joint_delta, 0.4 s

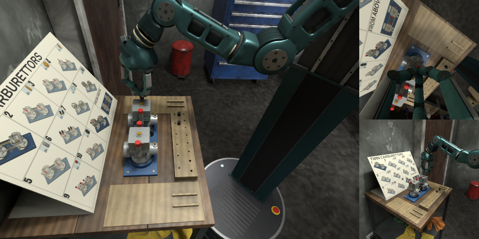R joints 51 21 91 8 -73 168, 392 -362 146, 0 0 -100, -78 63 0, 0, tips 0 -8 152, 7 4 151, -7 4 153. Torso joints 835. Base. Camera 657 40 520, -52 -46 -72, -72 69 8

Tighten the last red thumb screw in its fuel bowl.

R554553427750360084500t500503499i497498499m504498498 B500500500
